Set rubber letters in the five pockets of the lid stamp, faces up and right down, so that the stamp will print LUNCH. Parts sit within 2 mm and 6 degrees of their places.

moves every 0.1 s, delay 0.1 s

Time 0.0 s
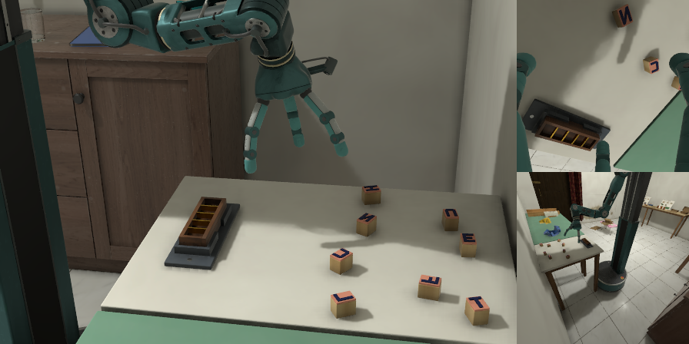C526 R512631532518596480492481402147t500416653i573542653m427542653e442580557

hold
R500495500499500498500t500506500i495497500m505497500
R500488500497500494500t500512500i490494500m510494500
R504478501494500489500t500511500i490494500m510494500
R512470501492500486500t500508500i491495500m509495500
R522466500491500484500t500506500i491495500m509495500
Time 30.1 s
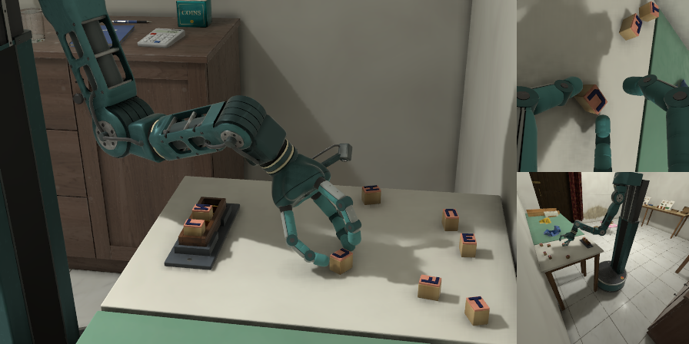C526 R527657499552566446461462416051t500466653i529517652m471517653e439627553

R502502499t500513500i490494500m511494500
Rt500506500i492495500m505497500
Rt500500499m500500499
Rt500504498i499499499m505497498
Rt500508497i496498497m510494496
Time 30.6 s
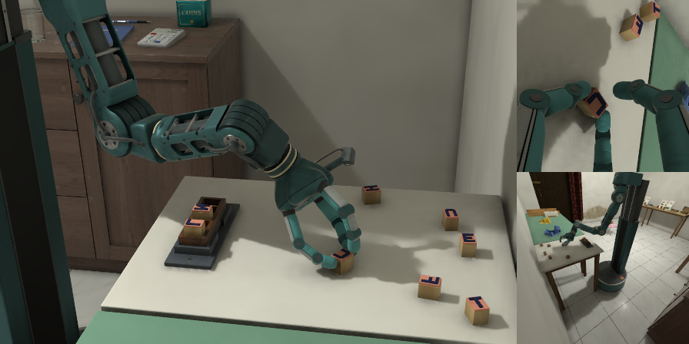C526 R528658498552566446461462416031t500476653i518511652m477513653e439627552

Rt500510497i494497497m512493496
hold
R499494500500502500500
R499484501500507500500
R493475506500512500500
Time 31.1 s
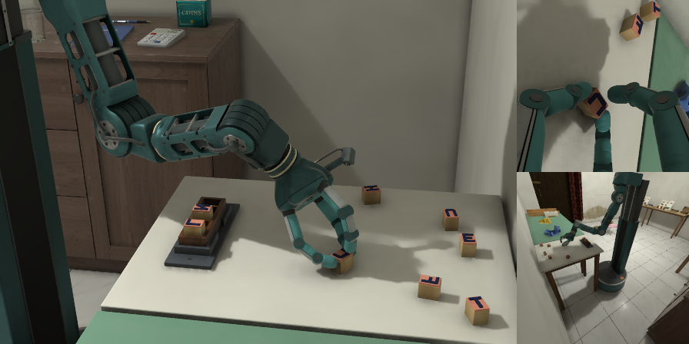C526 R528657498551566446460462416025t500477653i513507649m478513653e440627552

R482469514500516500500
R469470522500517500500
R460477528500518500500
R455485530500518500500
R454491531500518501500
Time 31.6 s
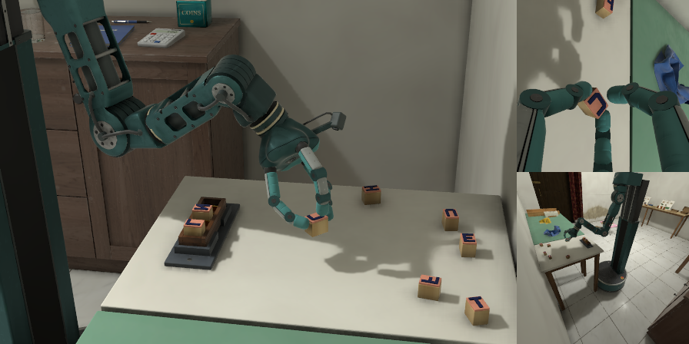C526 R516644505535567434440462430025t500477653i512507649m478513653e435630560

R454493531500518501500
R454495531500518501500
R453496531499518500500
R453498532499518501500
R457500529500518501500
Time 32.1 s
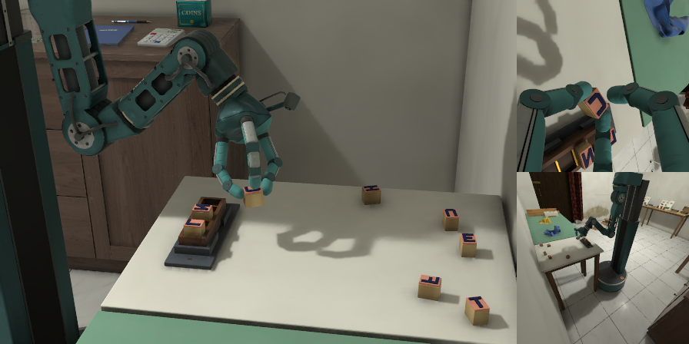C526 R492640521513567426421462452025t500477653i512507649m478513653e419633570

R464502524500518501500
R474507517500518501500
R485511511500517501500
R494510505500513500500
R499505502500506500500
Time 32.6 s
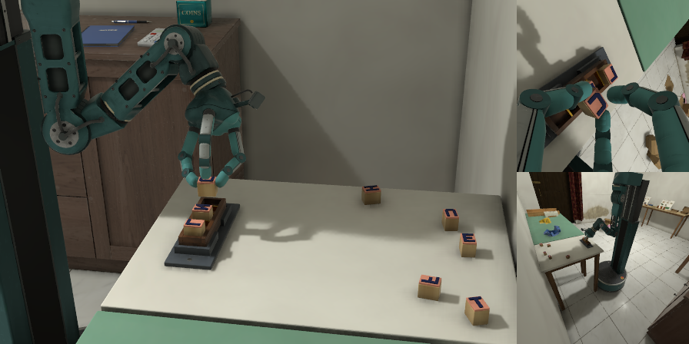C526 R474642532489566426410461478025t500477653i512507649m478513653e410633572

hold
hold
hold
R500503499
R500506500500500501500
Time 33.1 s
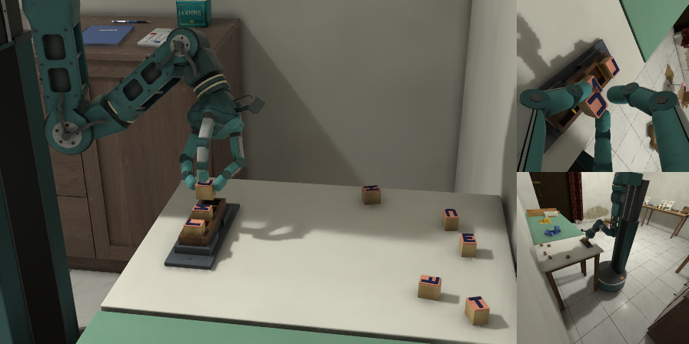C526 R474643532485566427409461483025t500477653i512507649m478513653e411633572

R500510500
R500511500
R500510500
R500507500
R500506500
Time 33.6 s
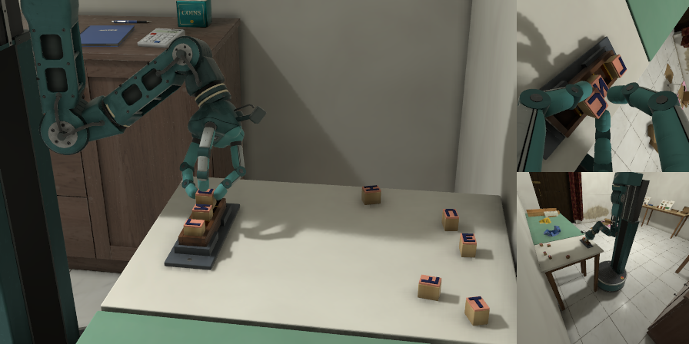C526 R474648532484566427410460483025t500477653i512507649m478513653e408633572

R500506500
R500507500
R500508500
hold
R500502500
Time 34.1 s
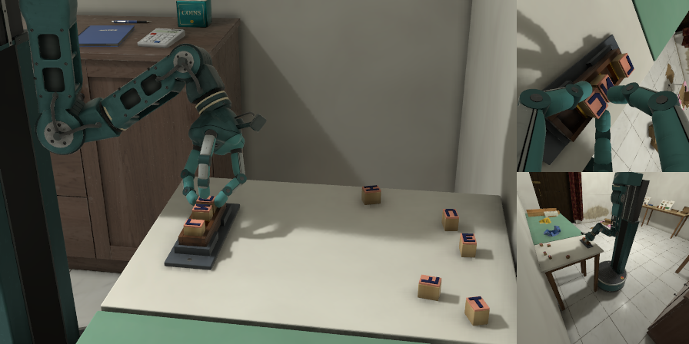C526 R474651532484566427410460483025t500477653i512507649m478513653e407633572

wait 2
Rt500504499m506497498
Rt500499500m501500500
Ri501501500m499500500
Rt500499500i502501500m499501500
Rt500498499i503502500m498501499
Rt500497499i503502500m498501499
Rt500495500i507504502m496502500
Ri508505503m498501500
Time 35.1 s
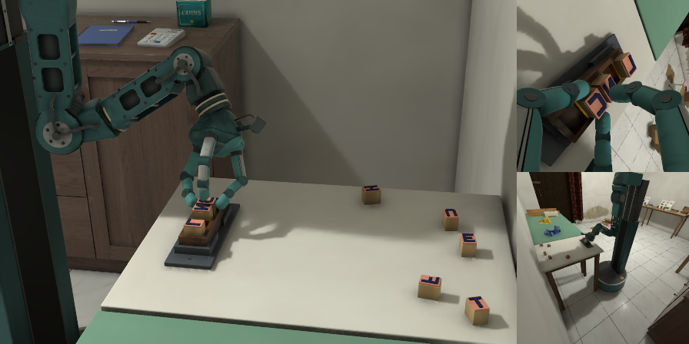C526 R474652532485566427410460483032t500473652i516509649m475514653e406633572

Rt500498500i507504502m500500499
Ri505503502
R500495500t500496500i507504501m497502500
R500485500
R509478502500499500500
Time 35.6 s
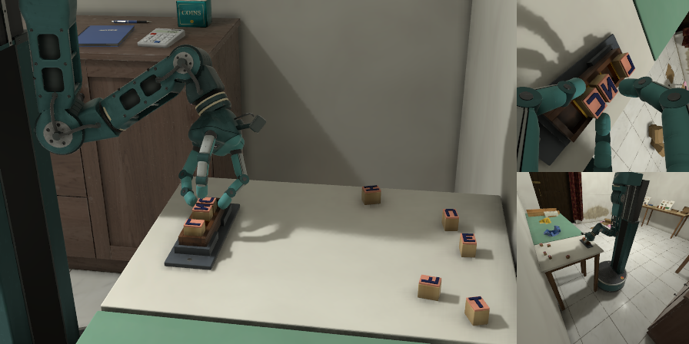C526 R474650532485566427410461483045t500468653i526515652m473516652e407633572

R524476505500497500500i502501500
R539483509500495500500
R549494513499493500500
R554502516499493500500
R555505519499493499500
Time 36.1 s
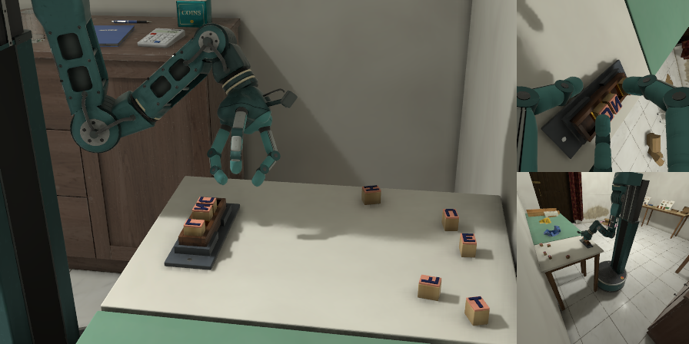C526 R491643536490565425411460477050t500466653i529517653m471517653e422633572

R554505521500492499500
R553505524500492499500
R551504526501492499500
R550503528501492499500
R549502530501491499500
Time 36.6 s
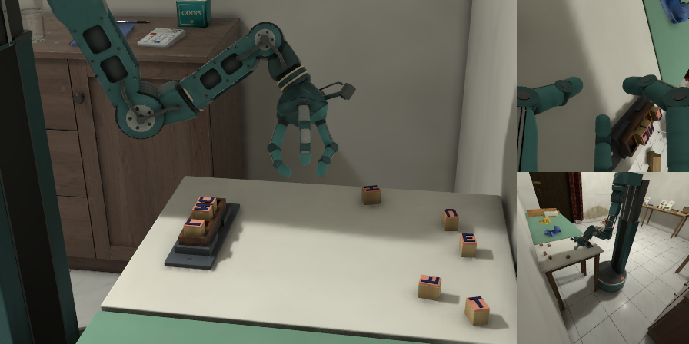C526 R518645549501565424415461466050t500466653i529517653m471517653e442628576

R549501531500491499500
R546503528501492499500
R541507522501493499500
R531512510501494499500
R517514497
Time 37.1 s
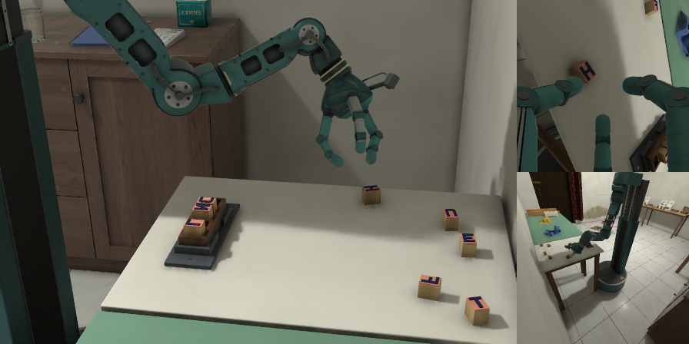C526 R542647562511565425420461455050t500466653i529517653m471517653e458620582

R506511490501498499500
R501506493
hold
hold
R502505494500501500500
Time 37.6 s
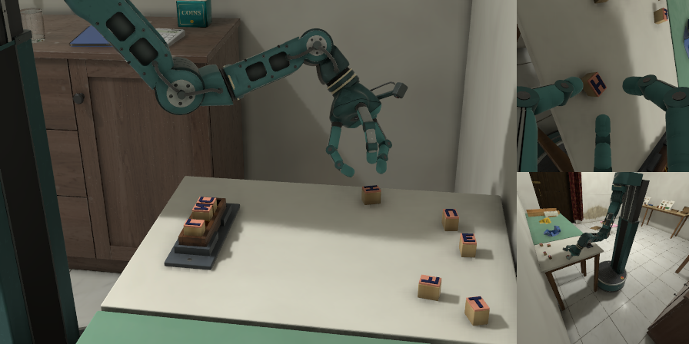C526 R545651560513566426421462452050t500466653i529517653m471517653e460619581

R503510487500502500500
R503513483500502500500
R503512485500502500500
R502509489
R501506492t500504500i497498500m503498500
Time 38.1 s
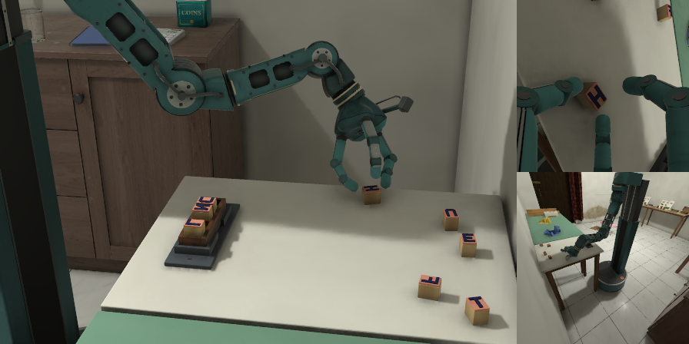C526 R546656554511566426419462455050t500466653i529517653m471517653e460619579

R500505495t500509500i492496500m508496500
R500503497t500513500i489494500m511494500
Rt500503499i497498499m503498499
R500500499t500505498i494496497m507496497
R500500500t500506497i493496497m509495496
